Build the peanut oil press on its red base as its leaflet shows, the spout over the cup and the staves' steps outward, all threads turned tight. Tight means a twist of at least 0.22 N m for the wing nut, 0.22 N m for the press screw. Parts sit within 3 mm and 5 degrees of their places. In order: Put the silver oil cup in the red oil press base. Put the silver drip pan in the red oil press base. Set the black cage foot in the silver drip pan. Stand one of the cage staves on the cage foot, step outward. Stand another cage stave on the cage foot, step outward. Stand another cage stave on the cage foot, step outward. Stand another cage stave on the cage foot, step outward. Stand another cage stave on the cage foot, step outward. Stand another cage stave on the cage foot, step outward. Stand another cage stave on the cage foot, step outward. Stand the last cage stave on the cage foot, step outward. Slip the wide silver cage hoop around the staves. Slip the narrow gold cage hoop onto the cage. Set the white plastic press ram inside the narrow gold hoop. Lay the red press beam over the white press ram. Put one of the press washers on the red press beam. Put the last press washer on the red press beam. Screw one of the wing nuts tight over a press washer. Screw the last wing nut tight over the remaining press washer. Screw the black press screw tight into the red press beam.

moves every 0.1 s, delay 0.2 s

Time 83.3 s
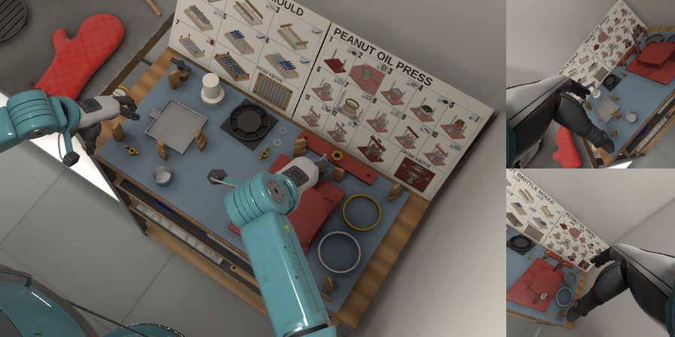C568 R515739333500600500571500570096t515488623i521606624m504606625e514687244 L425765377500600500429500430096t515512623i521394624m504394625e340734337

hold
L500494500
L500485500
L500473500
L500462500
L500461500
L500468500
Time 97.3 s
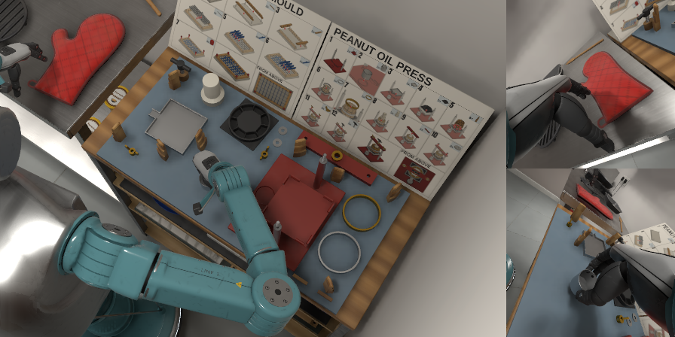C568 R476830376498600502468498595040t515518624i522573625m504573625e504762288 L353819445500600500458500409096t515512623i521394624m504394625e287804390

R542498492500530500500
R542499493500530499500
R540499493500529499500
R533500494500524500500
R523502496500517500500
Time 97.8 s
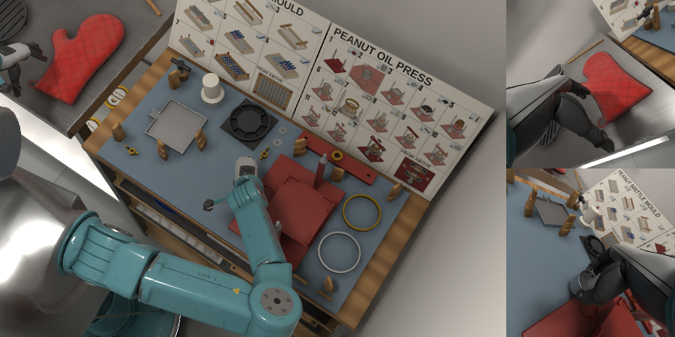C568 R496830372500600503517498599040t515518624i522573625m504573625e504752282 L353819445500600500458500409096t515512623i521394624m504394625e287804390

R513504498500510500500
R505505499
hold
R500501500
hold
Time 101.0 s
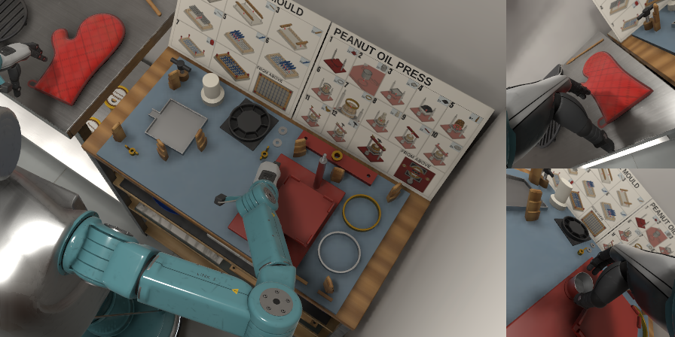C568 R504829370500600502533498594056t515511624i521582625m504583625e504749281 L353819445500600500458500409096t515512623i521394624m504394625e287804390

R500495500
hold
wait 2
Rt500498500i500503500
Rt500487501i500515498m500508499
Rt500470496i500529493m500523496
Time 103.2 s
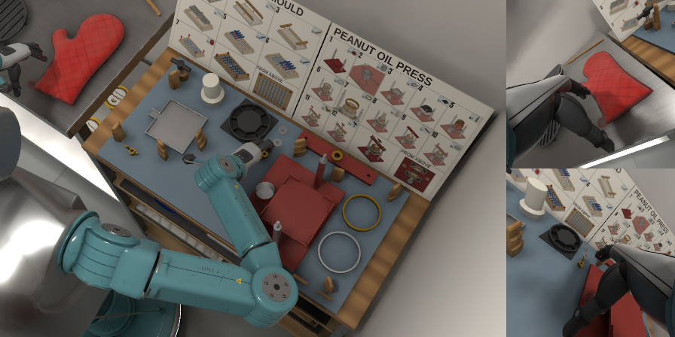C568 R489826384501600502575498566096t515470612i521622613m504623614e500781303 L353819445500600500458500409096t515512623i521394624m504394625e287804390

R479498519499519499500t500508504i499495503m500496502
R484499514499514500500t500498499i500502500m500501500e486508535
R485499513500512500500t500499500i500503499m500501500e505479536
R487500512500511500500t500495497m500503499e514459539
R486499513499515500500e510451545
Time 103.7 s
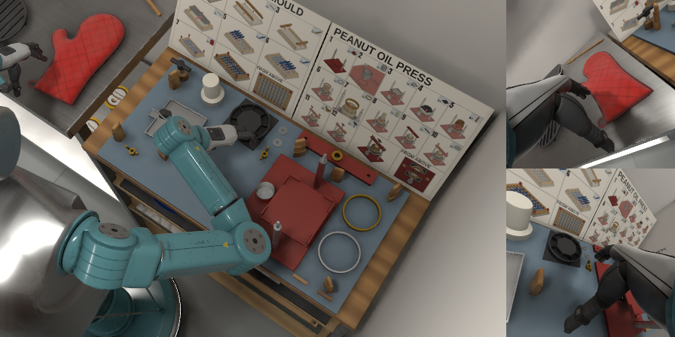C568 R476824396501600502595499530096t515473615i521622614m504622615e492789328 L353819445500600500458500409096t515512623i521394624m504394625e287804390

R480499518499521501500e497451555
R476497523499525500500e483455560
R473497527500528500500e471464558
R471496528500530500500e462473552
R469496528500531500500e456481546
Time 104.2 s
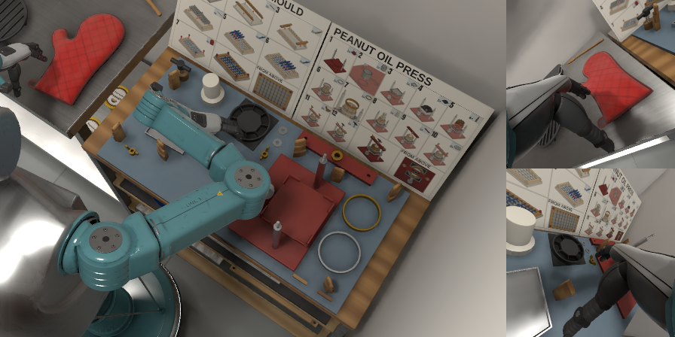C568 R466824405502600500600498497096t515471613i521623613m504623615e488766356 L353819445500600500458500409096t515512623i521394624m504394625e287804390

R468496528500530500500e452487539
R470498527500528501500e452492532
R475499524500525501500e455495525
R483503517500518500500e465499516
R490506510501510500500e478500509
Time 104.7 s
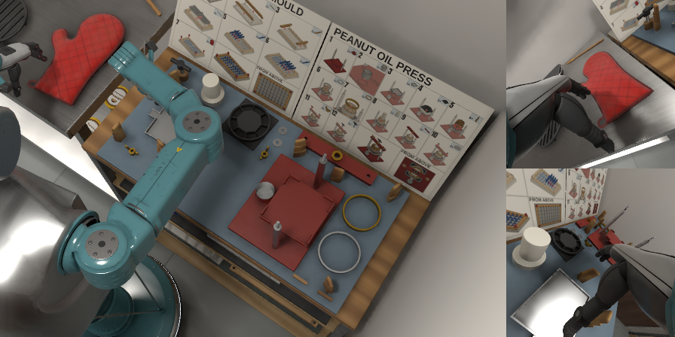C568 R450822419501600499584498446096t515471613i521623613m504623615e463760376 L353819445500600500458500409096t515512623i521394624m504394625e287804390

R496507504501504500500e490500504
R499505501e496499502
hold
hold
hold
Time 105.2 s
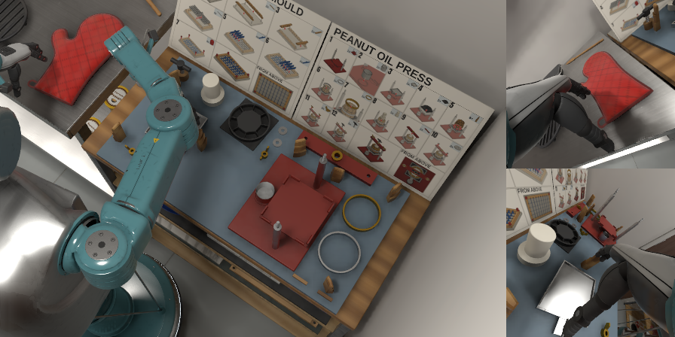C568 R446825423501600499576498435096t515471613i521623613m504623615e457759379 L353819445500600500458500409096t515512623i521394624m504394625e287804390

R500509499t500501501i500497502m500498502
R500519498t500500501i500499500m500499500
R500526499t500506503i500495502m500496501
R500527500t500502501i500499501m500499501e492520498
R500526500t500504502i500498502m500498502e491520497
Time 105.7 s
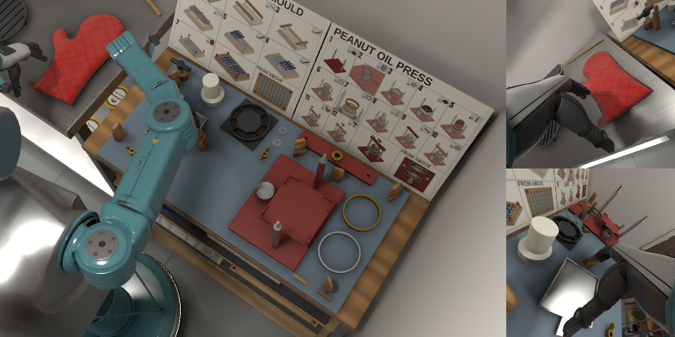C568 R447833423501600499576498435096t515474615i521619614m504620616e455763378 L353819445500600500458500409096t515512623i521394624m504394625e287804390

R501523499t500499499i500503499m500500501e493518497
R502518499i500501500e494514497
R501515499500499500500t500498499e495511497
R500510500i500499501
R500507500
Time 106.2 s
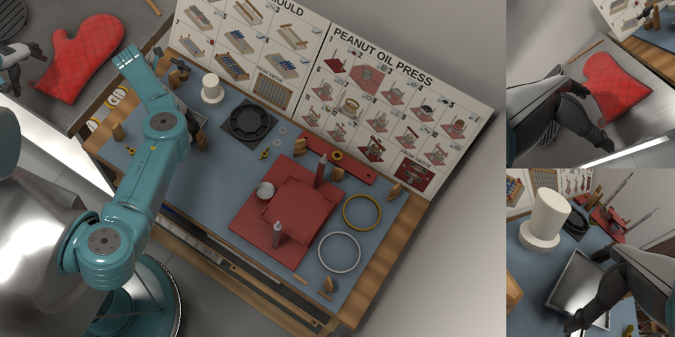C568 R447843422501600499576498435096t515475615i521621615m504620617e451772377 L353819445500600500458500409096t515512623i521394624m504394625e287804390

R500503500
hold
hold
Rt500502502i500497502m500498502
Rt500505503i500495503m500495503
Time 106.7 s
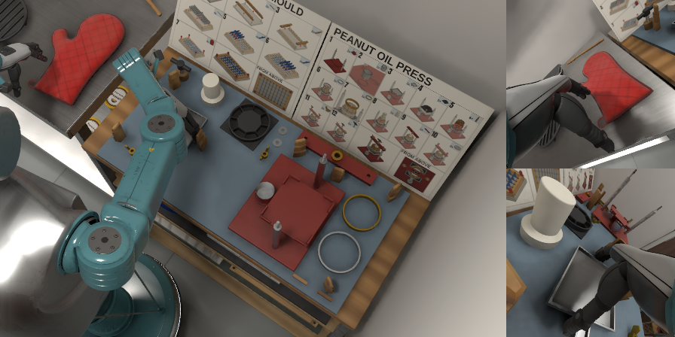C568 R447845422501600499576498435096t515474615i521620616m504620617e450773376 L353819445500600500458500409096t515512623i521394624m504394625e287804390

Ri500495504m500495504
Rt500504502i500495503m500495503
Rt500500501i500499500m500499500
Rt500506502i500495501m500496500
Rt501516505i500490503m500493501
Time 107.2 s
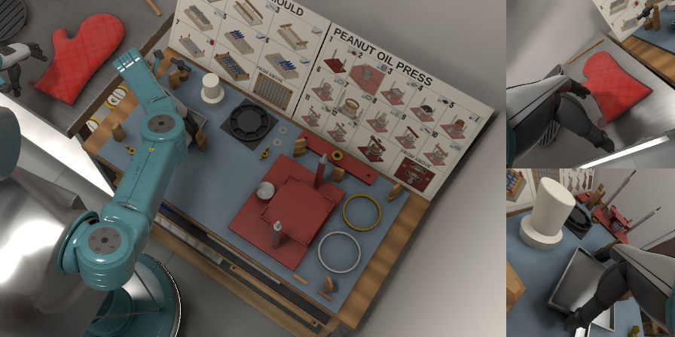C568 R447844422501600499576498435096t515477617i521615619m504616620e451773377 L353819445500600500458500409096t515512623i521394624m504394625e287804390

Rt501524507i499485505m500491502
Rm500491502
R500497500t501522506i499485505m500489503
R501492500
R501483500t500522506
R500474500t499522506
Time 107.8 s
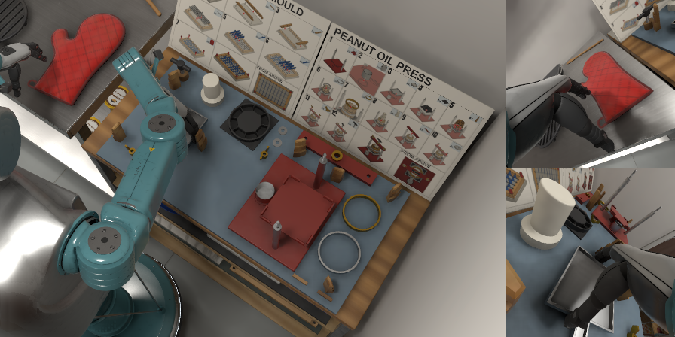C568 R447843422501600499576498436096t516480618i521613620m504615621e451772377 L353819445500600500458500409096t515512623i521394624m504394625e287804390

R500462499
R502453499e518472502
R508455494e522466501
R515464488e527466496
R525478479499501500500e534469489
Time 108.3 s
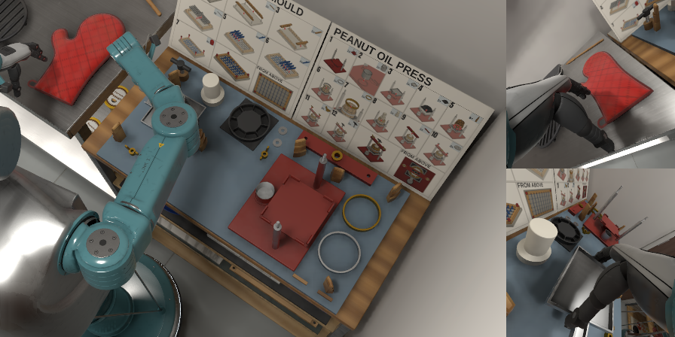C568 R448824421501600499576499436096t516480618i521613620m504614621e461761377 L353819445500600500458500409096t515512623i521394624m504394625e287804390

R534490472e538470483
R540498467e539470478
R542502466499501501500e536471475
R542504465499502501500e535480471
R542504466e534489468
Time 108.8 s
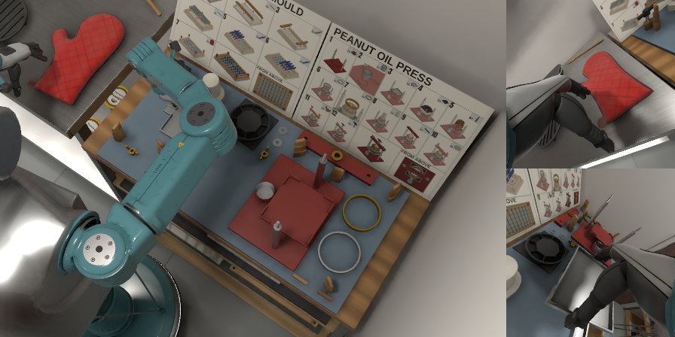C568 R468819405501600499576499435096t516480618i521613620m504615621e480745368 L353819445500600500458500409096t515512623i521394624m504394625e287805390

R542504466e532493466
R542504466
R542504466500501500500
R542503466
R542503465499501499500t498522506i500485505
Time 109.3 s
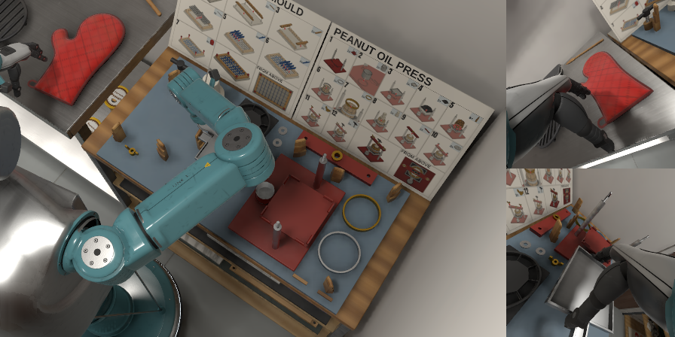C568 R488821389501600499575499434096t516480618i521613620m504615621e497741349 L353819445500600500458500409096t515512623i521394624m504394625e287804390

R541504466499501500500
R541504466500501500500
R542503466
R541504466500501499500
R539504468e508509460
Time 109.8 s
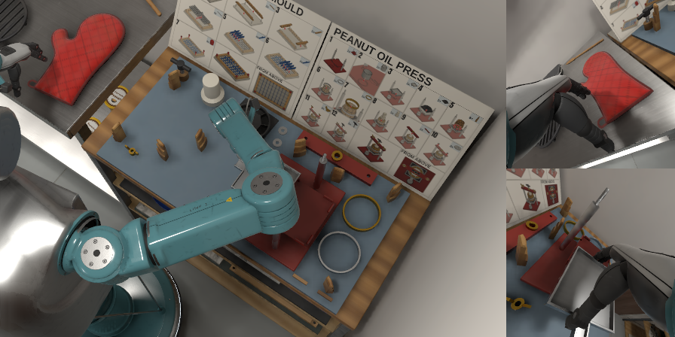C568 R511823370501600499574499433096t514479618i521612620m504614621e506742326 L353819445500600500458500409096t515512623i521394624m504394625e287804390

R531504475499501500500
R521505482t501523506
R511504491
R504504497
R501503500
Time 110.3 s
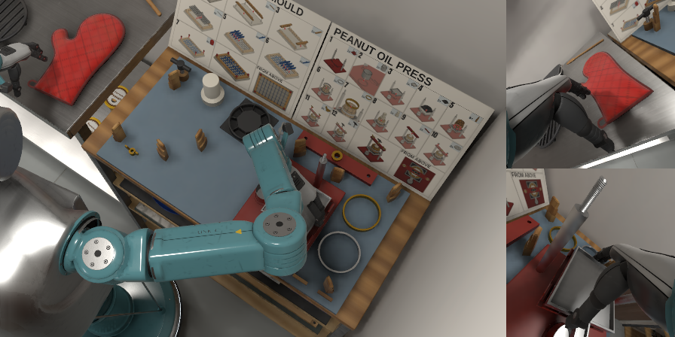C568 R525826359500600498573499432096t515480618i521613620m504615621e509745313 L353819445500600500458500409096t515512623i521394624m504394625e287805390

hold
hold
R499499500
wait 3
R500498500500499498500
R499498501501498496500
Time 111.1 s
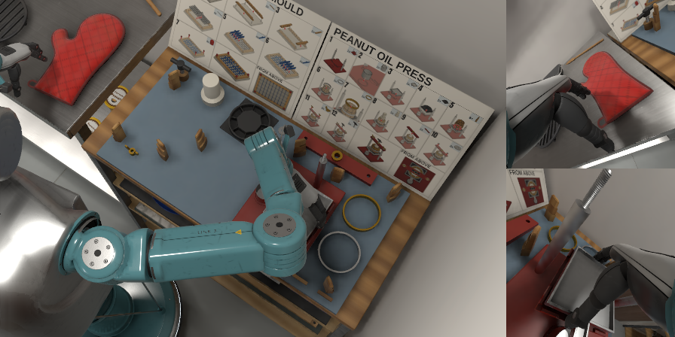C568 R525827359501600498573498432096t515480618i521613620m504615621e509746313 L353819445500600500458500409096t515512623i521394624m504394625e287805390

R499499500501499496500e500503497
R500501500500500498500
R500502500
R500503501
R500503500
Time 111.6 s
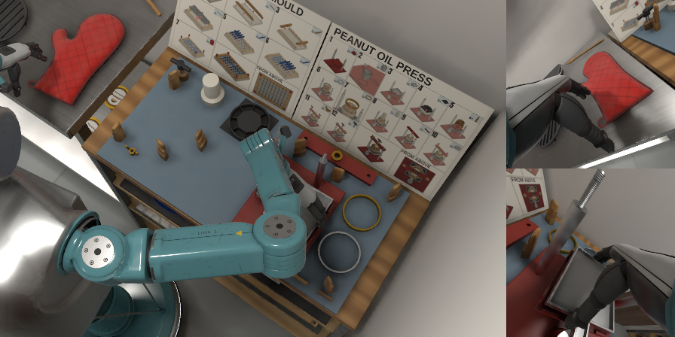C568 R525827359506600499574495433096t515480618i521613620m504615621e509747313 L353819445500600500458500409096t515512623i521394624m504394625e287804390

R500503500
R500503500
R500503500
hold
hold
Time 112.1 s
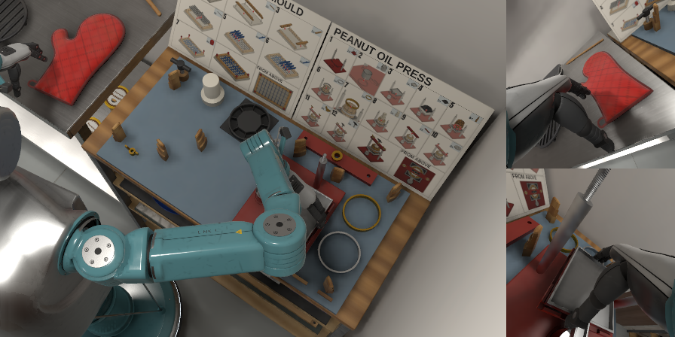C568 R525829359505600499574496433096t515480618i521613620m504615621e509747314 L353819445500600500458500409096t515512623i521394624m504394625e287805390

hold
Rt503518506i499488504m500492502
Rt500507503i500496502m500497501
Rt500500499i500501500m500501500
R500500500t499499499i500501499m500501499
R500500500i500501498m500502498
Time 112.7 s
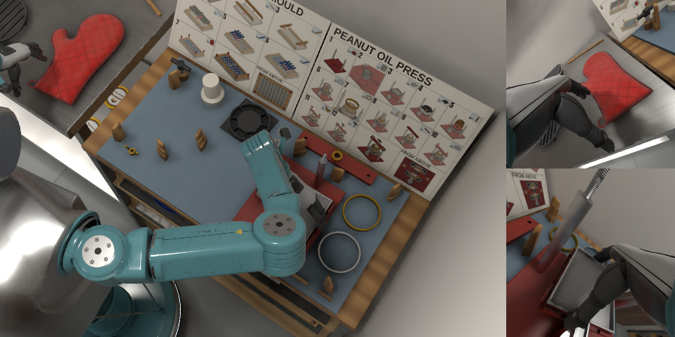C568 R525829359505600499574495433096t515478618i521614620m504616621e509747314 L353819445500600500458500409096t515512623i521394624m504394625e287805390

Rt501498499i500502498m500502498
Rt504495497i500505496m500505496
Rt499493495i500507495m500506495
Rt497495497i500506496
Rt498498498
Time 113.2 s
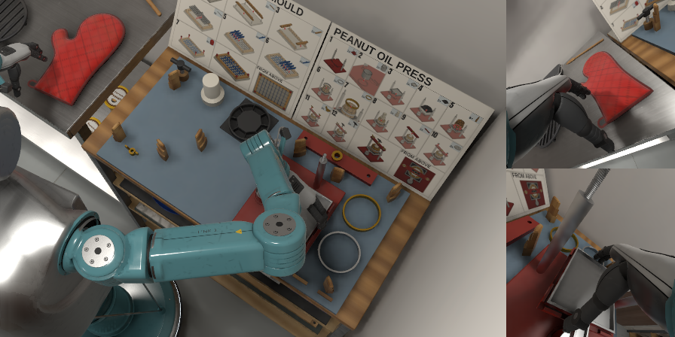C568 R525829359505600499574495433096t517473615i521619615m504621616e509747314 L353819445500600500458500409096t515512623i521394624m504394625e287805390

hold
R500497500
R500493500
R500489500
R500487500
R500487500
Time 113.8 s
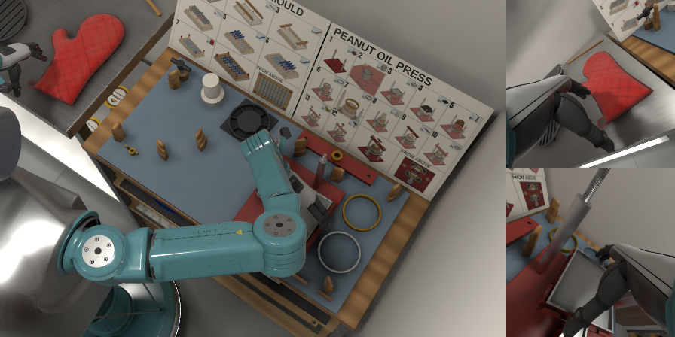C568 R525826359505600499574495433096t515471613i521622613m504623614e509747313 L353819445500600500458500409096t515512623i521394624m504394625e287805390

R500488500
R500492500
R500495500
hold
hold
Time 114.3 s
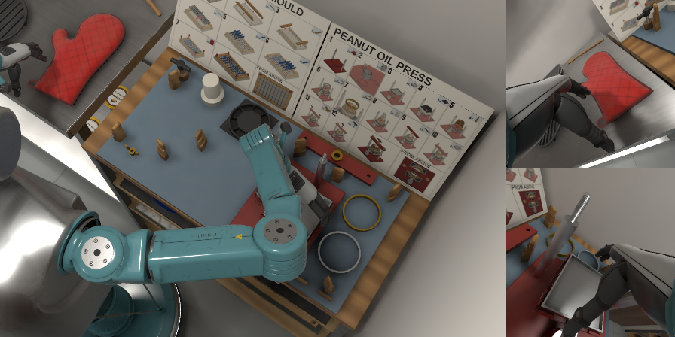C568 R525821359505600499574495433096t515471613i521622613m504623614e509745311 L353819445500600500458500409096t515512623i521394624m504394625e287805390

hold
Rm500499500
Rt500503503i498496504m500483504
Rt501508506i496490507m500448498
Rt500514509i495486509m501432478
Rt499514507i496487507m502442458
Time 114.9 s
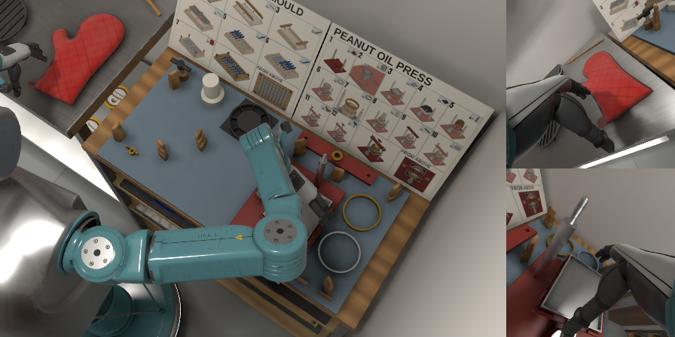C568 R525821359505600499574495433096t515474615i519619617m504601618e509745311 L353819445500600500458500409096t515512623i521394624m504394625e287805390

Rt501510505
Rt500505502m500491484
Rm501498494
hold
R499497500500499500500t500509502i500495502
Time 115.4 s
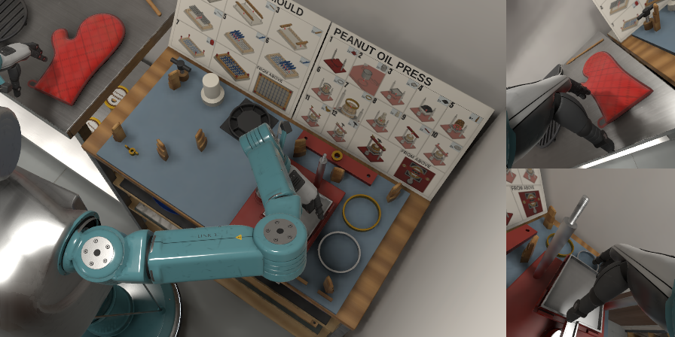C568 R525821359505600499574495433072t515488623i515606624m505544577e509745311 L353819445500600500458500409096t515512623i521394624m504394625e287805390

R496491501500497500500t500512502i500490502
R487490503500492500500t500511501i500489502m500500499
R474496505500485500500t500510500i500488500
R462503507500478501500t500501500i500498500
R453507508500472501500t500509501i500490501m500500498
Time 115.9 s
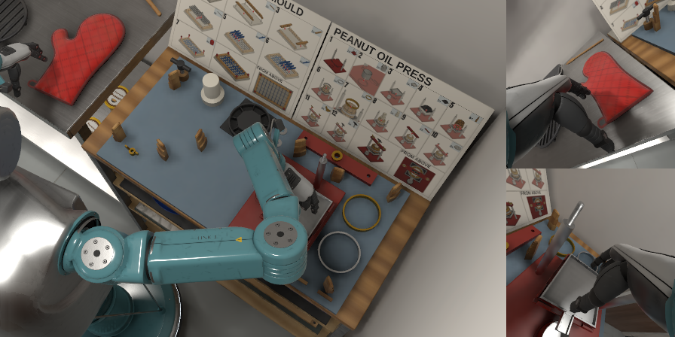C568 R519818360506600500582495442052t515501625i515593626m506544574e509745309 L353819445500600500458500409096t515512623i521394624m504394625e287805390

R448507509500468501500t500502500i500498500m500499500
R446507510499467501500t500501499i500499499m500500501e499502516
R449507512499468501500t500499499i500501499m500500501e498499523
R454507514500468501500t500501500i500498500
R461507517500467501500t500513500i500486500m500500497
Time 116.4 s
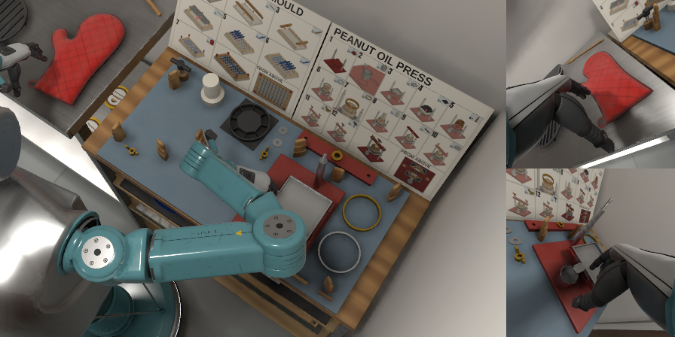C568 R493822365504600501600496495046t515505625i515589625m506543574e509746316 L353819445500600500458500409096t515512623i521394624m504394625e287804390

R468507520500467501500t500501500i500498500m500500499e498508511
R476507525500468501500i500504500m500500501e499508505
R485507529500468501500e499509498
R493507533500467501500m500500501
R502507536500467501500
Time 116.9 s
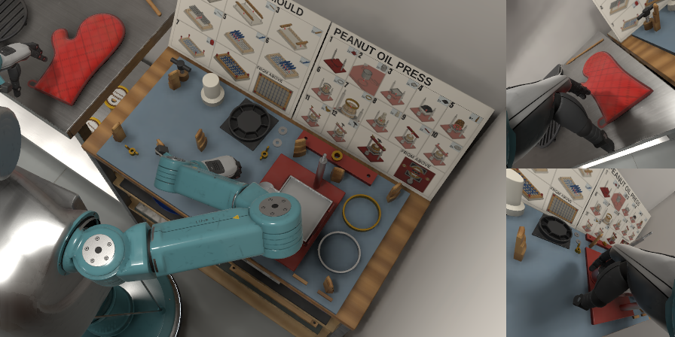C568 R477825377502600503585497552043t515507625i515587626m506543574e508749322 L353819445500600500458500409096t515512623i521394624m504394625e287804390

R510507541500468500500
R517507545500468500500e501499496
R523507547500467501500
R527507548500467501500
R526505545501471500500e496495519
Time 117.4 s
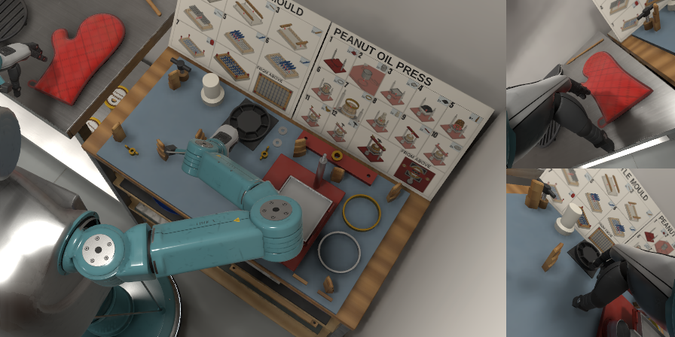C568 R482830399500600501540499592044t515506625i515588626m506543574e508748321 L353819445500600500458500409096t515512623i521394624m504394625e287805390

R521502537501477500500e495495521
R516502528501482500500e493492525
R515502524501484500500e491488527
R514504522501487500500e491494524
R512506520501489500500e494509516
